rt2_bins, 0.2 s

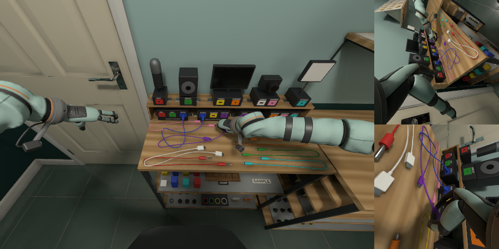R 541 -174 870, 34 -27 -90, 62 79 0, 5, tips 14 26 90, 15 50 91, 6 37 53. L 443 287 1025, 40 17 -90, -37 93 0, 81, tips 13 10 103, 18 -89 104, 3 -90 105. Base. Head 0 41. Camera 142 1 1365, 66 0 -75, 0 -100 0

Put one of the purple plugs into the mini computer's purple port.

0 133 126 128 129 129 169 255 128 129 128 128 127 128 128 128 128 128 128 128 128 128 128 0 128 128 128 128 128 128 128 128 128 128 128 128 128 128
